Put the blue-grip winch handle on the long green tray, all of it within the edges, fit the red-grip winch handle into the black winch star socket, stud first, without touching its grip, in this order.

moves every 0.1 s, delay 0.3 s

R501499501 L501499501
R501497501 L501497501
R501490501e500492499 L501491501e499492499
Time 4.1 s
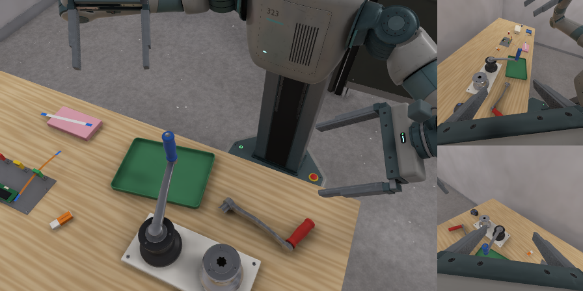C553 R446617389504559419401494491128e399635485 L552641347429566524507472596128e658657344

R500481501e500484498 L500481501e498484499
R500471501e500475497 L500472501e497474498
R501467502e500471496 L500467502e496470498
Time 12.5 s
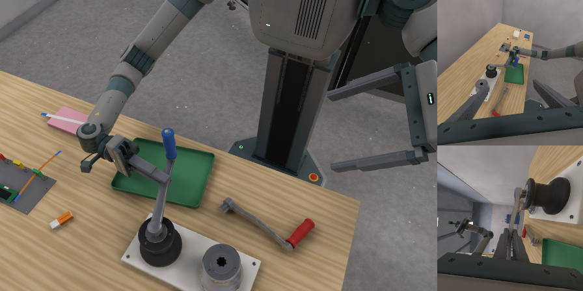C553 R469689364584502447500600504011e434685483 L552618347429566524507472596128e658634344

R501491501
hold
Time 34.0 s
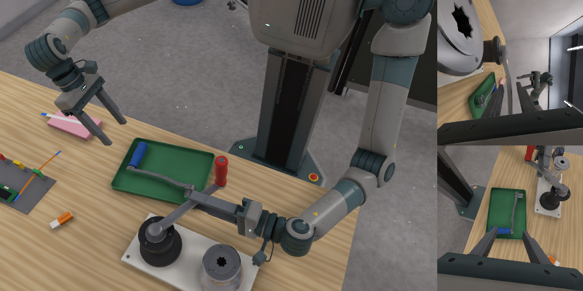C553 R430685401541590485465500406069e405644494 L485692353408505539492401494036e610699383

L544476482500500500514
L543467483500500500500
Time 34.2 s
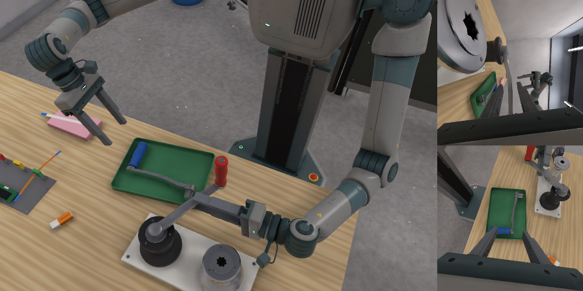C553 R430685401541590485465500406069e405644494 L488692352408506539491401493050e612699382

L540462484500500500506
L532464488e520489487
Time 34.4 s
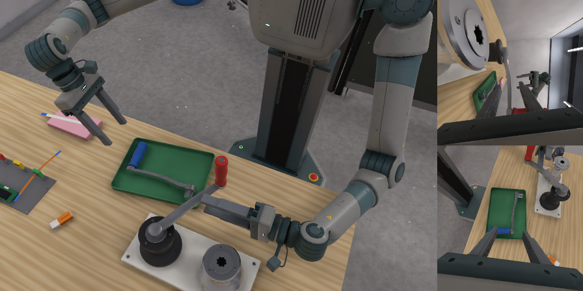C553 R430685401541590485465500406069e405644494 L494691349408506539490401493063e616698381

L524471491
L515481495
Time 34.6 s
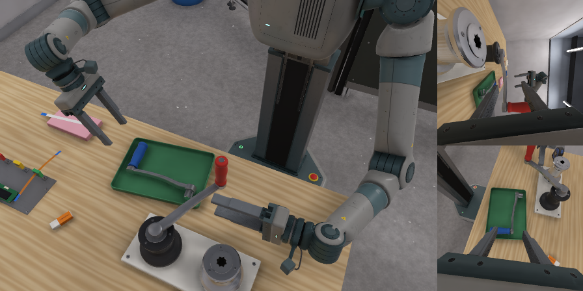C553 R430685401541590485465500406069e405644494 L500686346408506539490401493070e621696379

L508489498
hold
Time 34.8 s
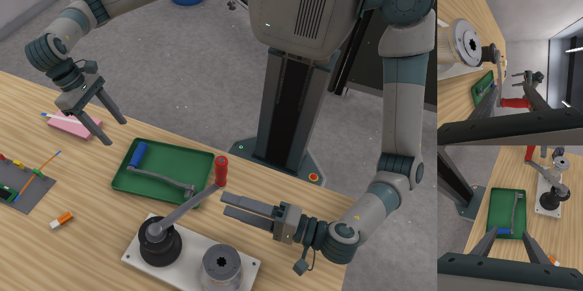C553 R430685401541590485465500406069e405644494 L505680344408506539490401493070e626694377

hold
hold
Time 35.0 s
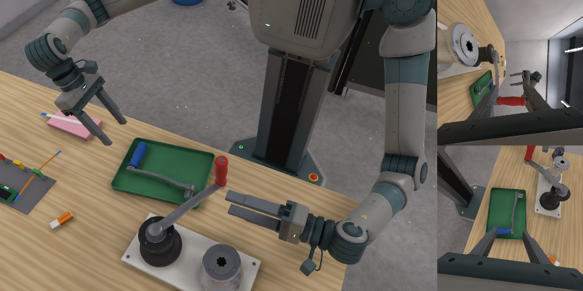C553 R430685401540590485465500406069e405644494 L507678343408506539490401493070e627693376

hold
hold
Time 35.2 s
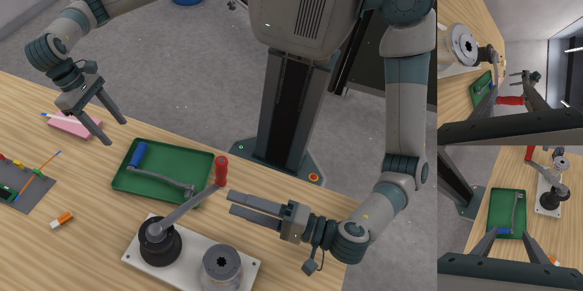C553 R430685401540590485465500406069e405644494 L508677343408506539490401492070e628693376

hold
hold
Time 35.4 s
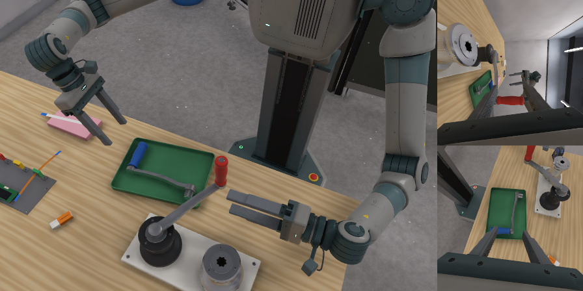C553 R430685401540590485465500406069e405644494 L508677343408506539490401492070e628693376

hold
hold
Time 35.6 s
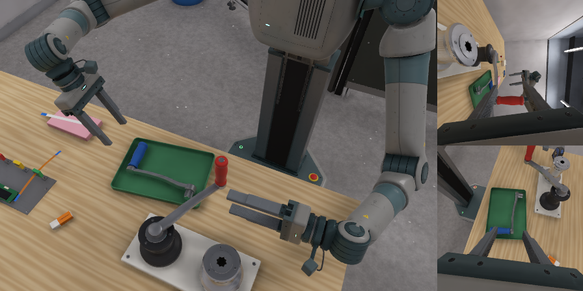C553 R430685401540590485465500406069e405644494 L508677343408506539490401492070e628693376

hold
hold
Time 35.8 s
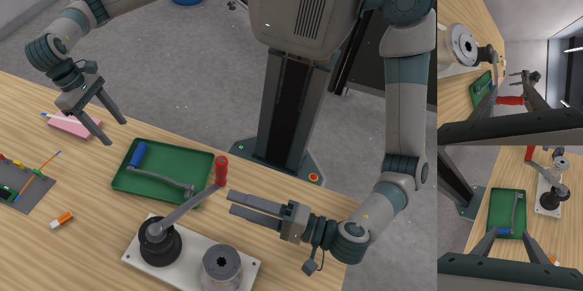C553 R430685401540590485465500406069e405644494 L508677343408506539490401492070e628693376

hold
hold
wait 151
done
